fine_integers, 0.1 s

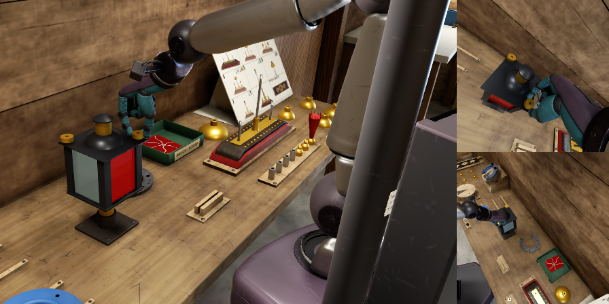R 485 140 235, 0 0 -100, 96 27 0, 7, tips 5 31 124, 23 60 125, 7 45 70, -10 42 61, -21 40 56. Camera -295 596 665, 65 -60 -46, -64 -76 8
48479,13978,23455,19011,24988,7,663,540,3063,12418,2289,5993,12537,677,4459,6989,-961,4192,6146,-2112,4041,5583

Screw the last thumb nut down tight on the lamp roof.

48465,13977,23436,19023,24986,-5,0,1649,3912,12222,1846,5116,12233,676,4453,6948,-964,4188,6147,-2144,4045,5556
